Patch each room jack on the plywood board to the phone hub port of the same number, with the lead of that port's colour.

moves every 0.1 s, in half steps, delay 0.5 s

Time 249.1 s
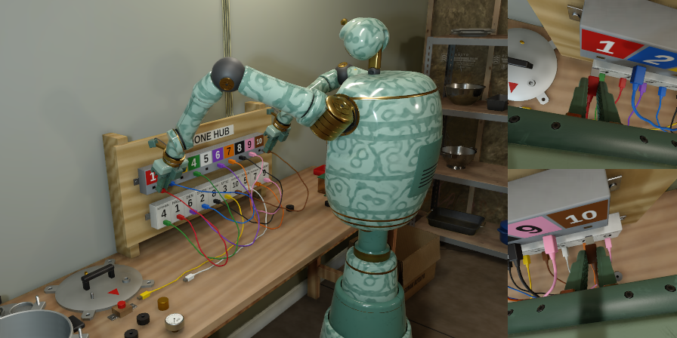C518 R509642724461586534564500577014e589566736 L418643615461586532564500577014e481544567

hold
hold
hold
L498498506
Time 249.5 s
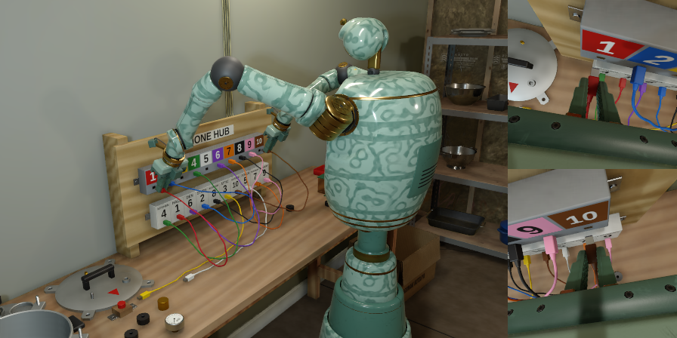C518 R509642724461586534564500577014e589566735 L418643615461586532564500577014e480544567

L496498512
L494498513502502501500
L494500513
L494500508
L495500506
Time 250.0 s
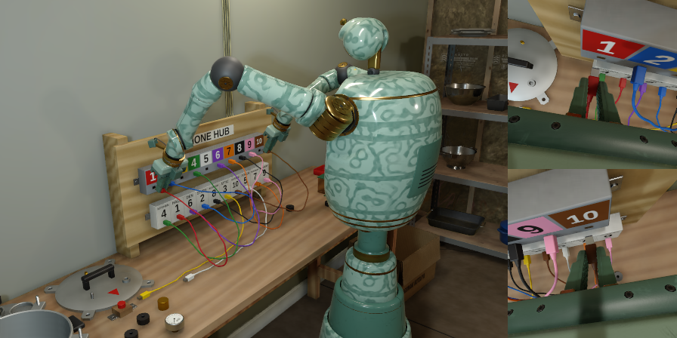C518 R509642724461586534564500577014e589566735 L418643615461586532564500577014e480544568

L496502505
L493502505
L492500507
L492500507
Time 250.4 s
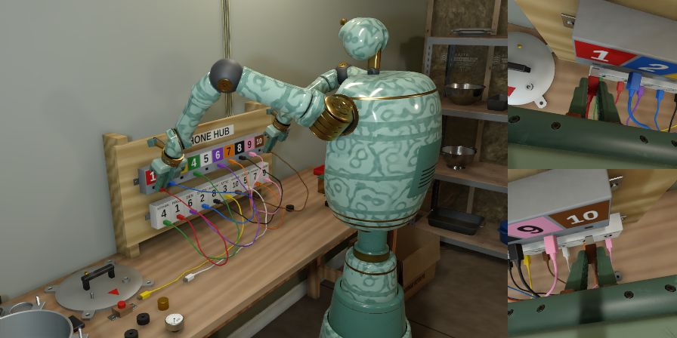C518 R509642724461586534564500577014e589566735 L417643618461586533565500576014e479545569

L490498510
L486498512
L483498515
L483500515
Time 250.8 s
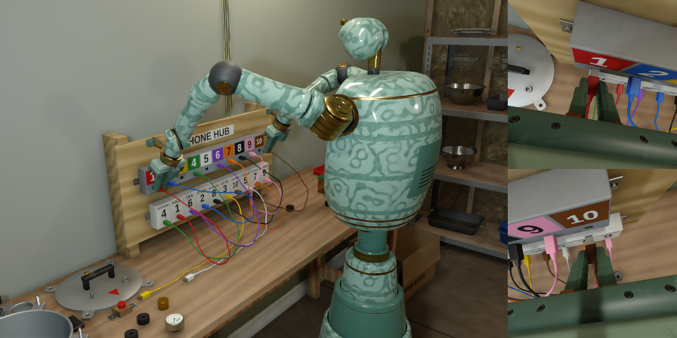C518 R509642724461586534564500577014e589566735 L415644619461586533565500576014e479547569

L481500518
L477500520503500502500
hold
hold
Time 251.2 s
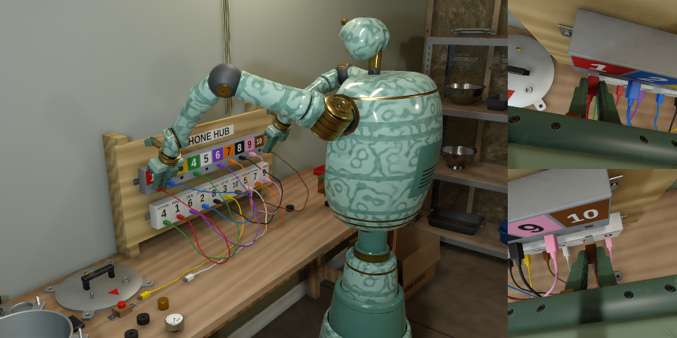C518 R509642724461586534564500577014e589566735 L414644620462587532565500576014e478549569

hold
hold
hold
L494500508
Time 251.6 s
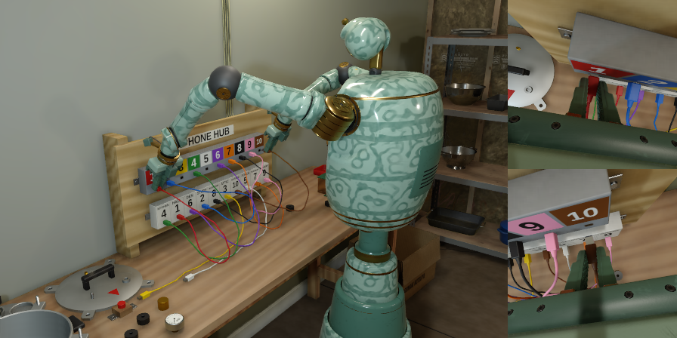C518 R509641723460585534564500577014e589566735 L414644620463587532565500576014e477550569

L502500501
L503500500
hold
hold
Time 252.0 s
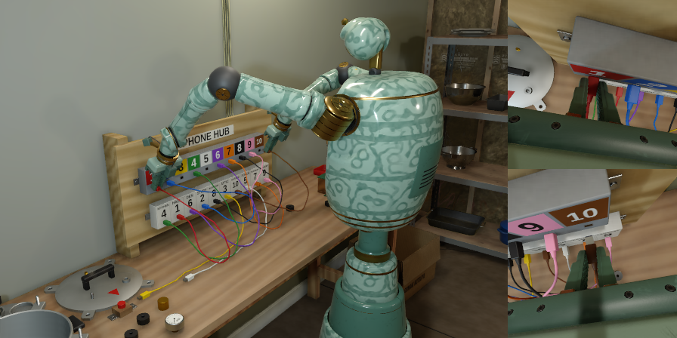C518 R509642723460585534564500577014e589566735 L413644621462587532565500576014e477550569

hold
hold
hold
hold
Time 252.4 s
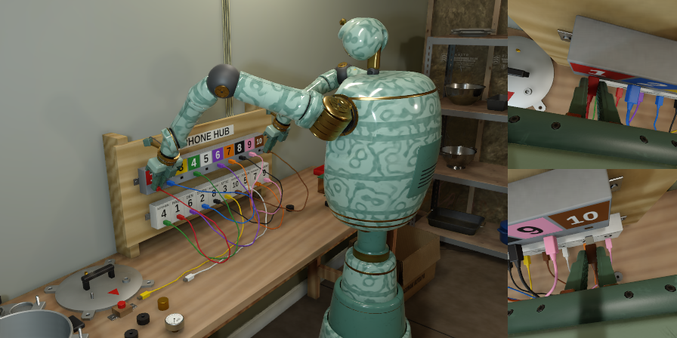C518 R509642724461586534564500576014e589566735 L413644621461586533564500576014e478549569

hold
hold
hold
R495502506 L504498498
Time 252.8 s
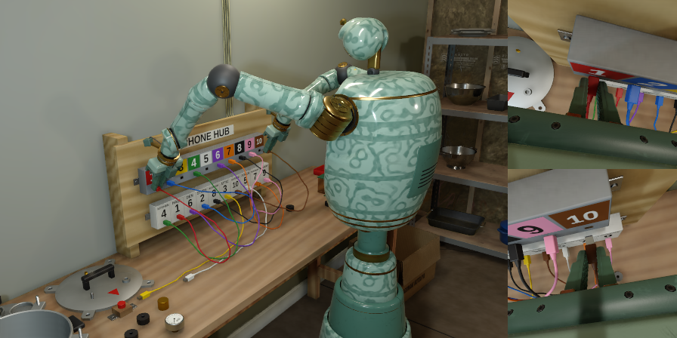C518 R509642724461586534564500577014e589566735 L413644621461586533565500576014e478549569

R489504514502500501500
R490502513
R497500508
R496502505
R496502505
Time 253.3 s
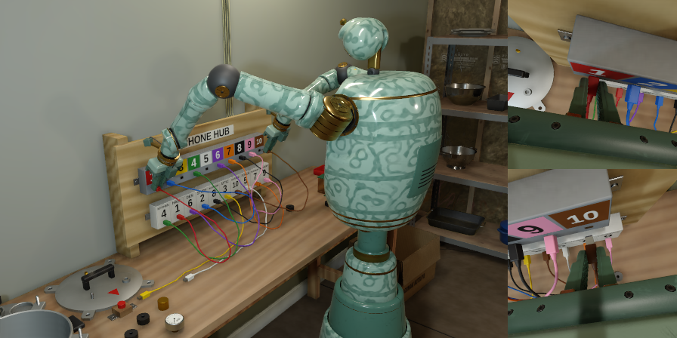C518 R508642724461586534564500577014e589567735 L413644621461586533565500576014e478549569

R495500506
R492500507
R488500511
R484500513 L506498499
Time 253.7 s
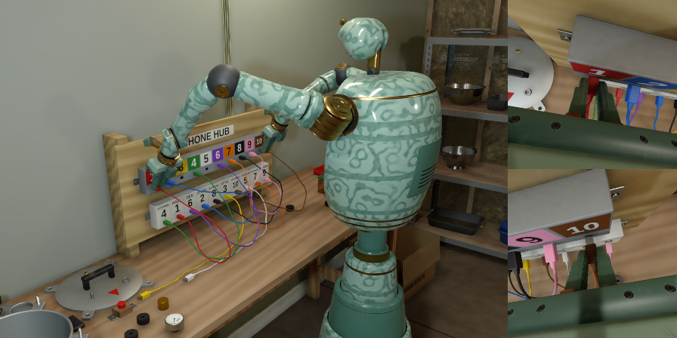C518 R506643727460585534564499577014e588568735 L413644621461586533565500576014e478549569

R483500515
R481500518
R478500521
R475500521
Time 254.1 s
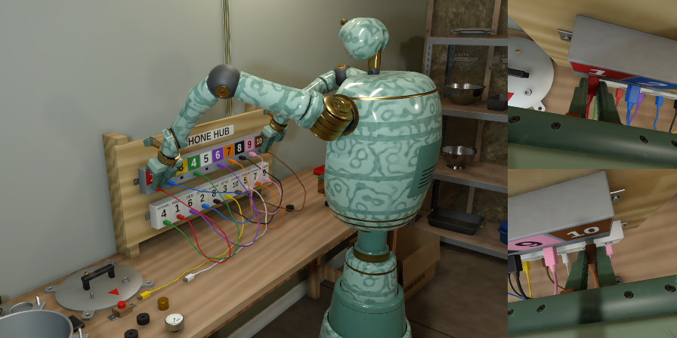C518 R505643727461586534565499576014e588568734 L413644621461586533565500576014e478549569

R477502523 L506498499
hold
hold
hold
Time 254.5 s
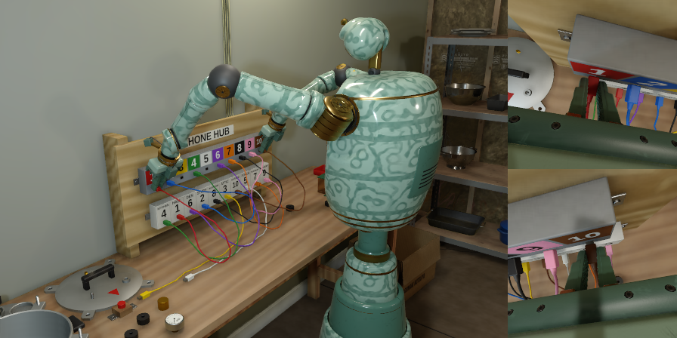C518 R505643728463587533565499576014e587568734 L413644621460585533564500576014e478549570

hold
R492502507 L506498499500500497512
R503500500
R502500497 Le500502487
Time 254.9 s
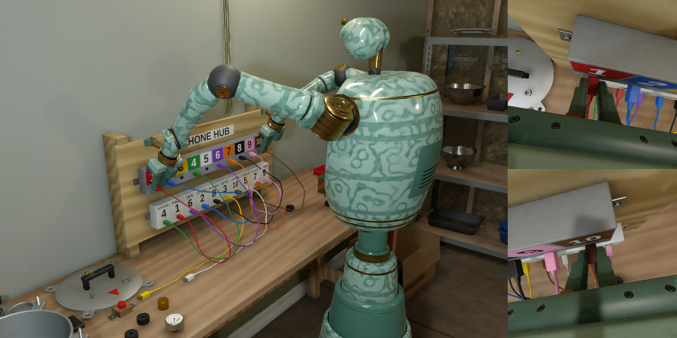C518 R504643728463587533565499576014e587568734 L413644621460585534564500576014e478549570

R502500497 L501500498e497514478
Le496522469
R502500497 L501500498e496528463
Le497530462
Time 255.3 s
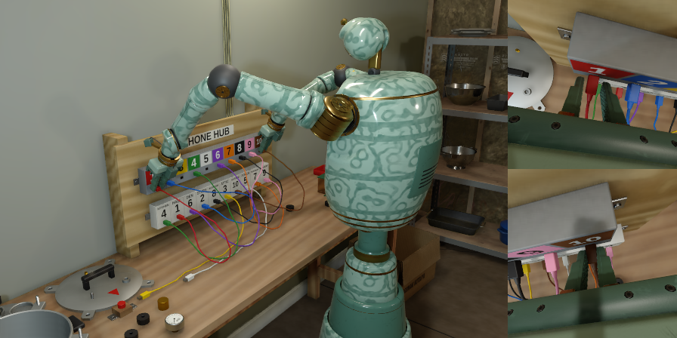C518 R504643729461586534565499576014e587568734 L414644620461586533564500577026e478548569

L502500501e497536462
Le497542462
L504496495e500534464
L510486490e505516468
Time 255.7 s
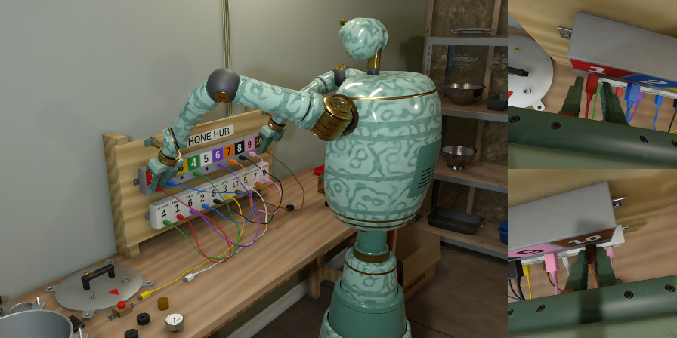C518 R504643729461585534565499576014e587568734 L414644621461586533564499577026e477552563

L521474481e514492463
L534462461500494500500e525484443
L544462432500484500500e537496415
L550480402498472499500e550522392
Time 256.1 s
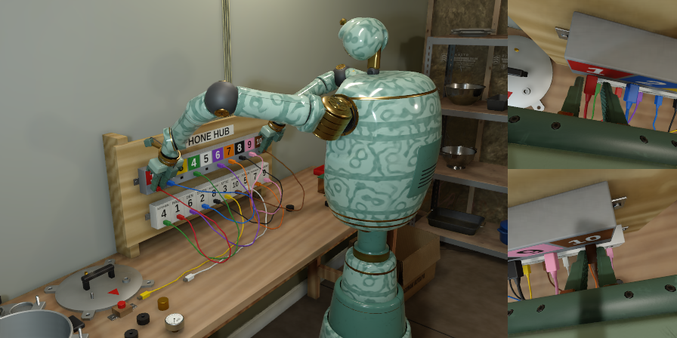C518 R504643729460585534565499576014e587568734 L414644620461586533564500577026e477560555

L553502389498464499500e558562385
L547516402498464499500e559606396
L541522420498468499500e562654422
L540532424500468497500e568666447
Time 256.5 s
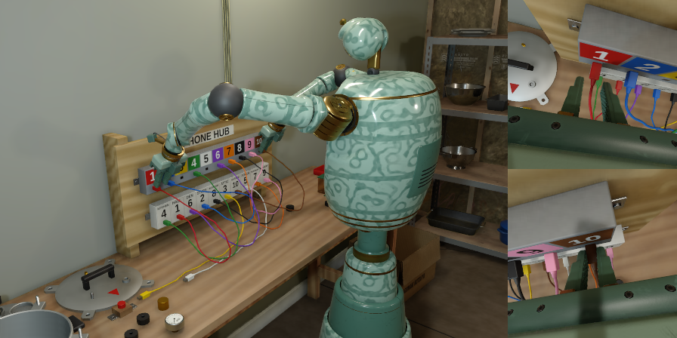C518 R504643729460585534565499576014e587568734 L420637612459586531560500580026e482559543

L543554417501460498500e576644466
L548576408498450499500e578604473
L549594413497446500500
L545606424498448499500
